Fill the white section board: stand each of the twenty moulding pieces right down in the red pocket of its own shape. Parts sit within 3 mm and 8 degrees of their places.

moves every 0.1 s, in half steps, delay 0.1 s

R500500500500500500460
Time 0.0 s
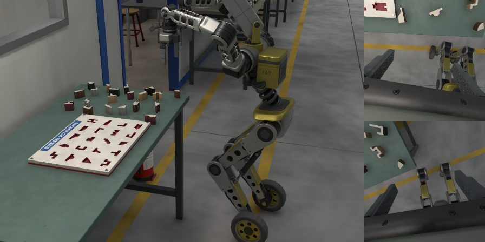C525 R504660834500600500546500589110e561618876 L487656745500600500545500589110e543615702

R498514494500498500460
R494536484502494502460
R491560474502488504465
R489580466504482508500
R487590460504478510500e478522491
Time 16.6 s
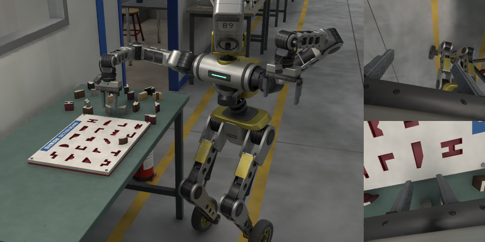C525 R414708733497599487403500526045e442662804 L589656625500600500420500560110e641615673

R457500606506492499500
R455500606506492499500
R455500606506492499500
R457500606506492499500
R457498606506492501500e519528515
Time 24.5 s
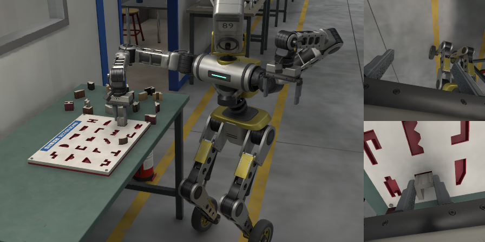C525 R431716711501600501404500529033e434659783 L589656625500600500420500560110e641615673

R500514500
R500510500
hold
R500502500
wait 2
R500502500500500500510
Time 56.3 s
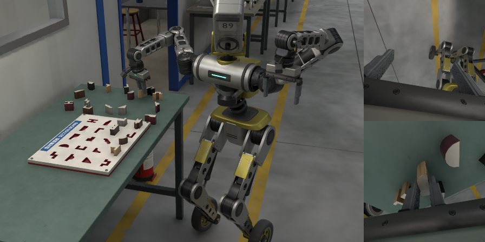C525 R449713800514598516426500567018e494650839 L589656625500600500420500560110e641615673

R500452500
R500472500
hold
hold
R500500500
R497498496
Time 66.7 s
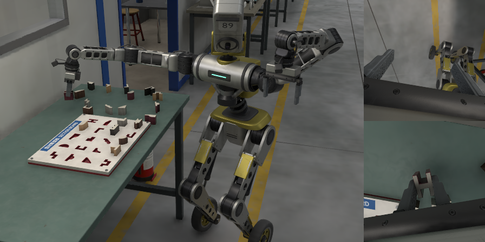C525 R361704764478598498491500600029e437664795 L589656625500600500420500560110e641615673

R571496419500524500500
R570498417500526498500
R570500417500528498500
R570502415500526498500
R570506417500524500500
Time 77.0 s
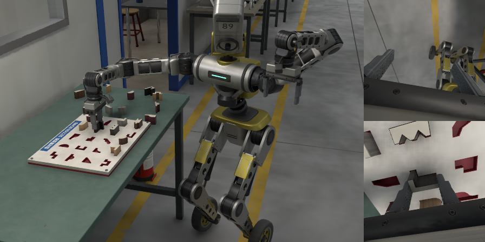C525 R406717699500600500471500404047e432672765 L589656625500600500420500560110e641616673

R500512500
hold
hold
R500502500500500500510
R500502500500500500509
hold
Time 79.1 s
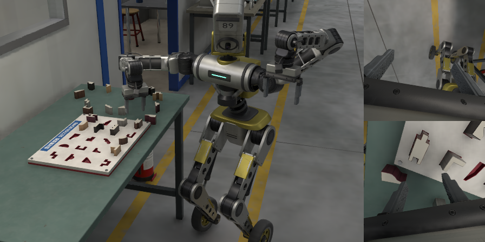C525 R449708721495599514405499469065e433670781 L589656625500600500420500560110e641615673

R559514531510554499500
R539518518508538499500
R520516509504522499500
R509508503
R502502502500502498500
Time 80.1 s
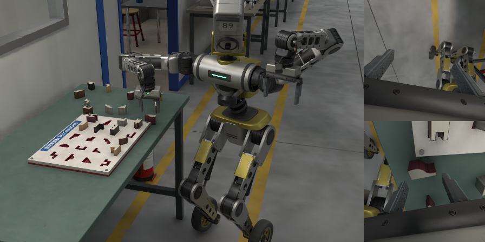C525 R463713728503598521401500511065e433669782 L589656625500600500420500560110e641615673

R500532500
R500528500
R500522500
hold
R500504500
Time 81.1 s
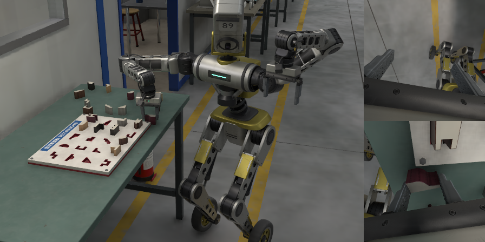C525 R463721728503598521401500512053e433672782 L589656625500600500420500560110e641615673

R500494500500500500490
R500484500500500500490
R500470500
R500456500
R500448500
R500448500
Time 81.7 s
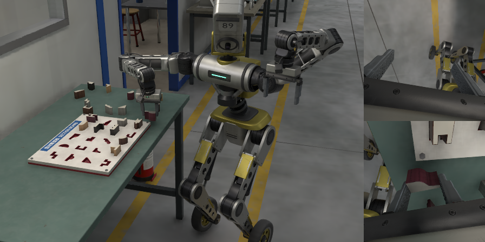C525 R463715728503598521401500512053e433670782 L589656625500600500420500560110e641615673

R500460500
R500480500
hold
hold
R480490489500492500500e497488494
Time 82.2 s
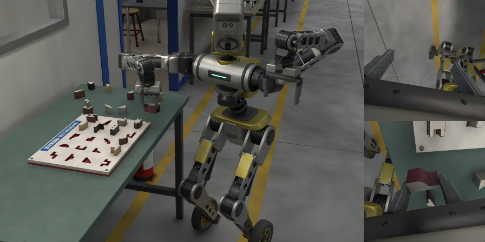C525 R463707728503598521401500512053e433668781 L589656625500600500420500560110e641615673

R458478478500484500500e499476490 Le502500500
R432480464500470500500e498470488
R412488455500458500500e499464480
R403494450500450500500e499466478
R401498448500448502500e498478472
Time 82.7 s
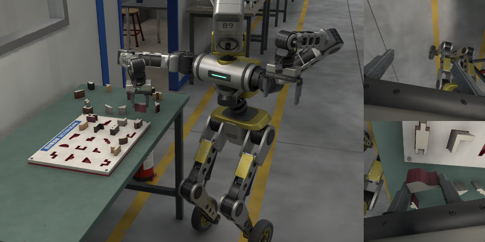C525 R450703721499598522400501492053e432662778 L589656625500600500420500560110e641615673

R401500448498446502500e499490464
R401500446498446502500e498494462
R401500446498446502500
R401500446500446500500
R401502446500444500500
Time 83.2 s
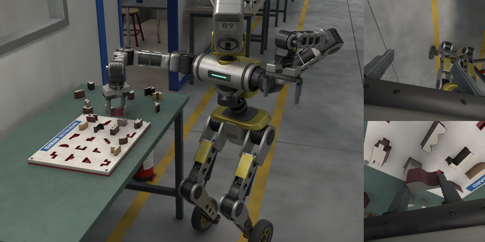C525 R424703707489598519416501446053e432658769 L589656625500600500420500560110e641615673

R403502446498444502500
R403502446498446502500
R403502446498448502500
R407508447498454500500
R414512450498460500500
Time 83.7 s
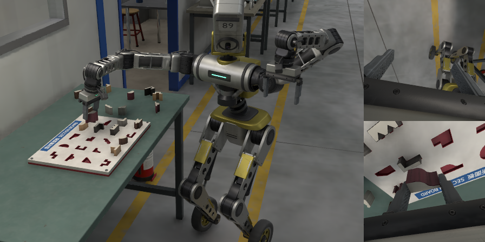C525 R398703693482598511451501413053e433658754 L589656625500600500420500560110e641615673

R431526460500472502500
R451542471500486502500
R473552484500494502500
R491550493
R498540498
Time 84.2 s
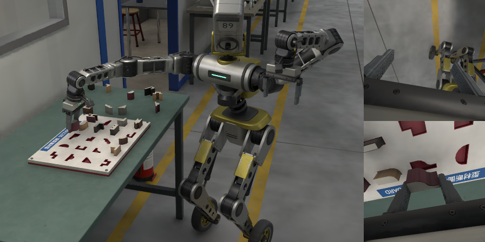C525 R382712684479598507471501404053e438663736 L589656625500600500420500560110e641615673

R500530500
R502522500
R502520500
R500514500
hold
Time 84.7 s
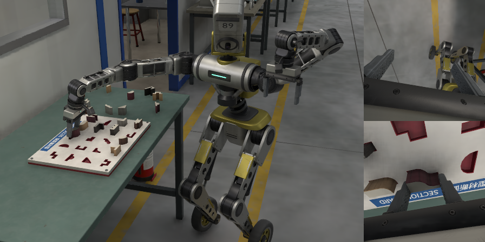C525 R382718684479598507471501404053e438666737 L589656625500600500420500560110e641615673

hold
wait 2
R500502500500500500510
R500502500500500500509
hold
hold
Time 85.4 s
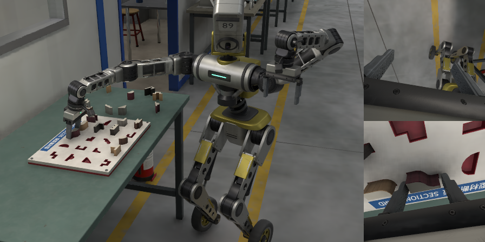C525 R381719684479598507471500404062e438666737 L589656625500600500420500560110e641615673

R500490500
R500468500
R498450512
R494448543500502500500
R489460574500506500500e474478585
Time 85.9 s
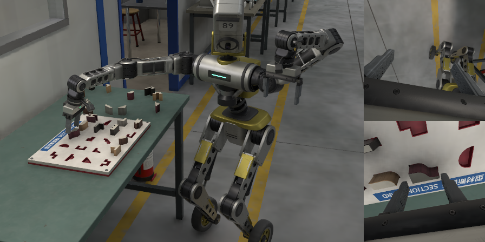C525 R381712686479598507471500404062e438663738 L589656625500600500420500560110e641615673

R484478597500510500500e475486601
R484492608500512498503
R484498610500512498500
R484498608500514500500
R484500608500514500500
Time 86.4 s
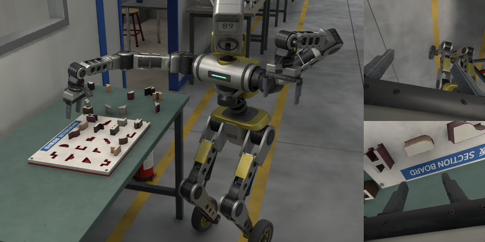C525 R377708713480598508462500408065e432661763 L589656625500600500420500560110e641616673

R484500610500514500500
R484500610500514500500
R484500608500514500500
R484500608502514498500
R484500610502514498500
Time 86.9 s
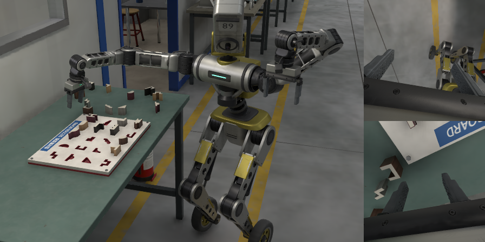C525 R373708742481598511450500413065e434663785 L589656625500600500420500560110e641616673

R484500610500514500500
R484500610500514502500
R484502608500514500500
R484502608500514500500
R484500608500514500500
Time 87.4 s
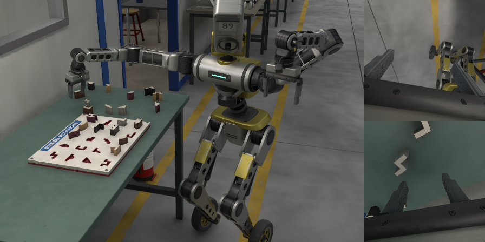C525 R369708771483598513439500421065e439665800 L589656625500600500420500560110e641616673

R484500610502514500500
R484502608502514500500
R485506603500514500500
R485510591500514500500
R489514573500512502500
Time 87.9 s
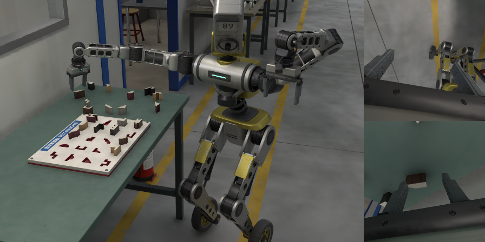C525 R364709802485598515428500430065e443666806 L589656625500600500420500560110e641616673

R493518546500508502500
R496516525
R497510509502502500500
hold
hold
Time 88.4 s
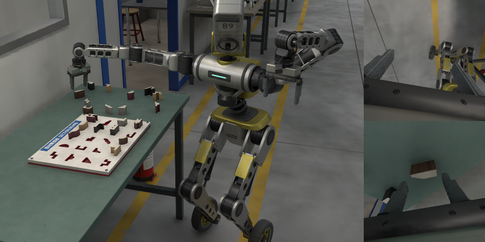C525 R363712809485598516426500433065e443666807 L589656625500600500420500560110e641616673

hold
R502512498
R502524498
R500532500
R500532500
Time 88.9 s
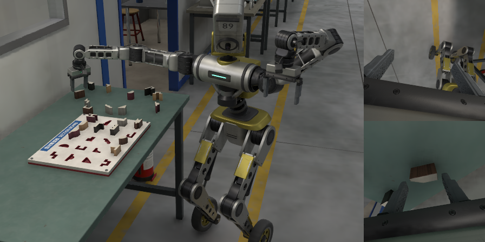C525 R363715808485598517426500433065e443666807 L589656625500600500420500560110e641616673

R500528500
R500520500
R500512502
hold
hold
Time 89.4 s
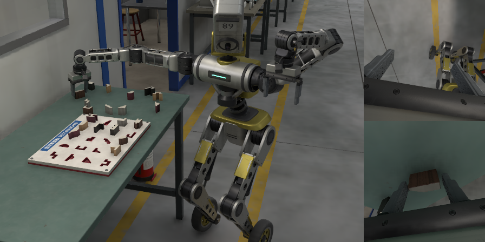C525 R363721808485598517426500433065e443667807 L589656625500600500420500560110e641616673

R500500500498500500460
R500500500498500500460
R500500500500500500460
R500500500502500500490
R500498498500500500490
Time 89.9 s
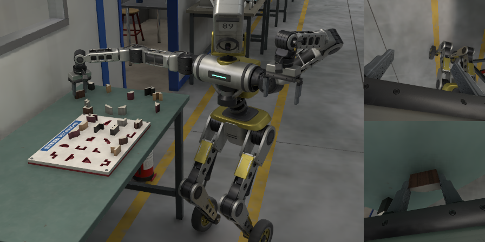C525 R363721808485598516426500433053e443667807 L589656625500600500420500560110e641616673

R500490500500500500490
R500478500
R500462500
R500448500
R500446500
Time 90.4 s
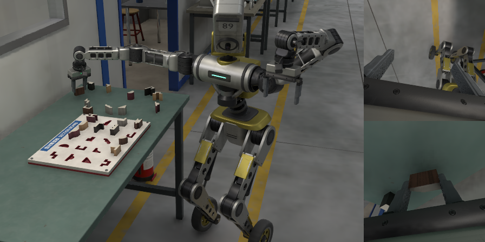C525 R363715808485598516426500433053e443666807 L589656625500600500420500560110e641616673

R500452500
R500472500
hold
R500500500
hold
R501498496
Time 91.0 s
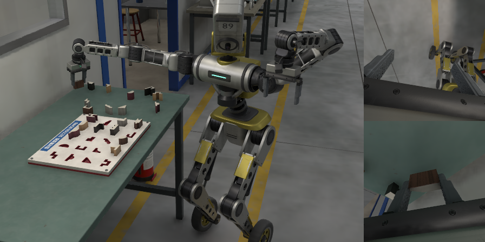C525 R363707808485598516426500433053e442665806 L589656625500600500420500560110e641616673

R511488480500496500500
R522478460500494500500
R537480436500490500500
R548488416500486500500
R553496407500484498500
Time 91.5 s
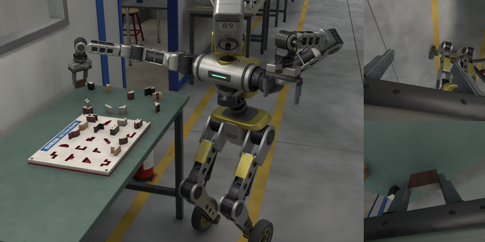C525 R368703800484597516429500430053e445666809 L589656625500600500420500560110e641616673

R554498405498482498500
R552500405498482498500
R554500405500482498500
R554502403500482498500
R552500403498482500500
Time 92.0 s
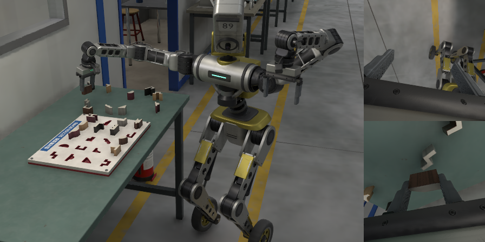C525 R382703775482597513441500420053e446666812 L589656625500600500420500560110e641616673

R552500405498482500500
R554500405500482498500
R554500405500482498500
R552500403500482500500
R552502405500482500500
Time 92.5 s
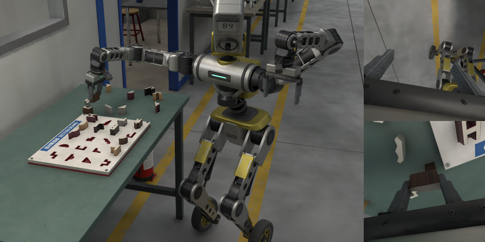C525 R396703750480598510455500411053e442666805 L589656625500600500420500560110e641616673

R552502405500482500500e476490447 Le500500500
R553506407500484498500
R549510412500486500500
R538530432500490500500
R525544454
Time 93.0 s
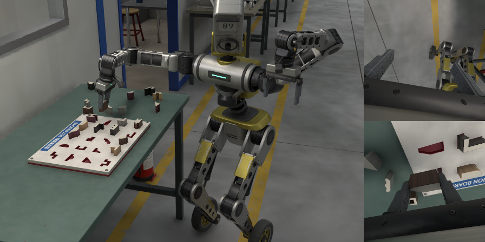C525 R410704725479598507469501405053e435664790 L589656625500600500420500560110e641616673

R513550478
R503546493
R500534500
R500526502
R498520500
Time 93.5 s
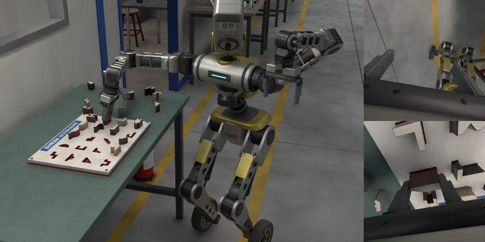C525 R414716718479598507471500404053e434667786 L589656625500600500420500560110e641616673

R498520502
R500512500
hold
hold
R500502500500500498510
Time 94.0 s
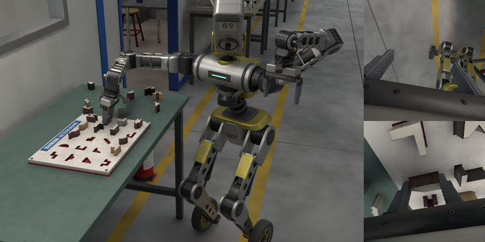C525 R414719718479597507471500404053e434668786 L589656625500600500420500560110e641616673

R500502500500500498509
R500500500500500500500
hold
R500486500
R500464500
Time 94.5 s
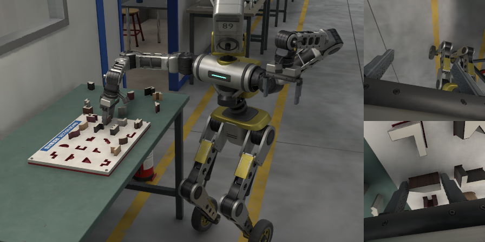C525 R414719718479598507471500404062e434668786 L589656625500600500420500560110e641616673

R498452510
R495452533500504498500
R494464555497512494500
R493478572497520492500
R492490580497526490465
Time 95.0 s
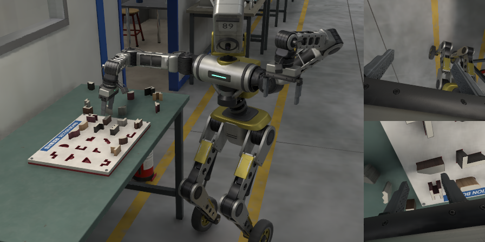C525 R413709727482598506465500406062e437666795 L589656625500600500420500560110e641616673

R491498584494530489500
R492502582494532487500
R492506578494532487500
R494510568492530489500
R494512555492530489500
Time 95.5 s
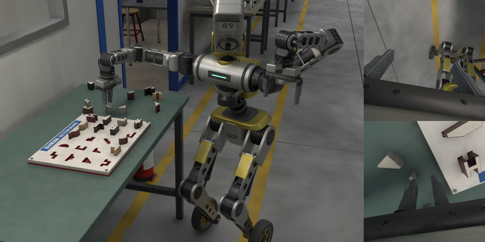C525 R411708746493600505443500418027e444666808 L589656625500600500420500560110e641616673

R496514539495524491500
R497516523495516495500
R500514510498508498500
R501506504
hold
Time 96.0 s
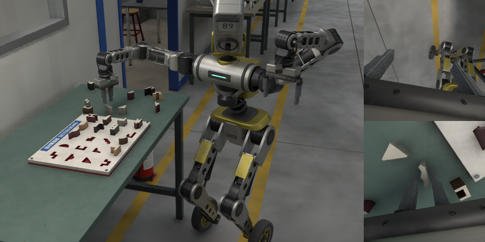C525 R410712756500600500429500430027e449666816 L589656625500600500420500560110e641616673

R500500500500500500500
hold
R500506500
R502518498
R502530498
R500534500
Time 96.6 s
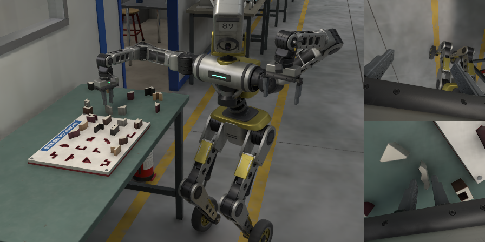C525 R410715755500600500429500430027e449666816 L589656625500600500420500560110e641616673

R500530500
R500524500
R500516500
hold
hold
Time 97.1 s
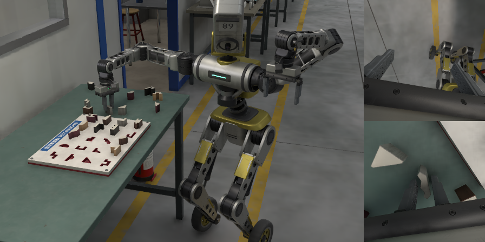C525 R410721756500600500429500430027e450666816 L589656625500600500420500560110e641616673

R500500500500500500473
hold
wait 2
R500498500
R500490500
R500478500
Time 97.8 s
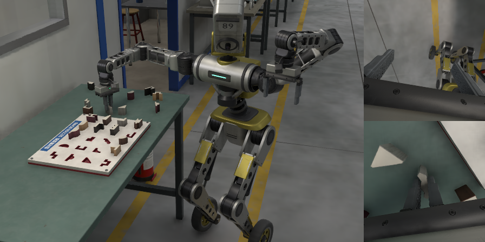C525 R410721756500600500429500430014e450666816 L589656625500600500420500560110e641616673

R500462500
R500450500
R500446498
R500452500
R500472500
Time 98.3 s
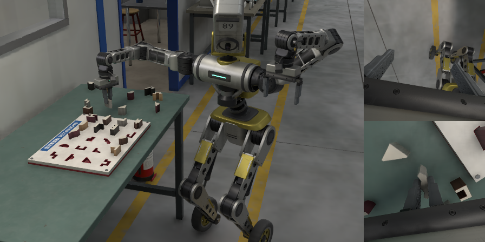C525 R410711755500600500429500430014e449666815 L589656625500600500420500560110e641616673

R500490500
hold
hold
R501492494500510500500
R502486486500524500500
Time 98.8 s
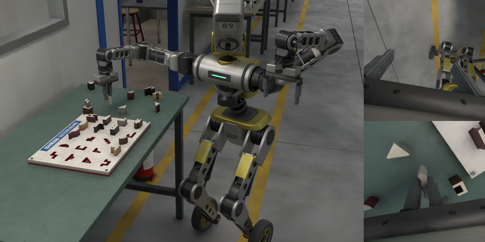C525 R410707755500600500428500430014e449666815 L589656625500600500420500560110e641616673

R502484471500542500500
R504488459500556500500
R506492448500564500500
R508494444500568500500
R507496442500570500500
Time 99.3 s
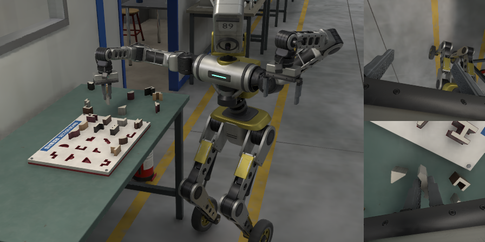C525 R411703745500600500405500470014e444666809 L589656625500600500420500560110e641616673

R507496442500572500500e475494457 Le500500500
R505498441500572500500
R505498441498570500500
R507502442500570500500
R507500442500570500500
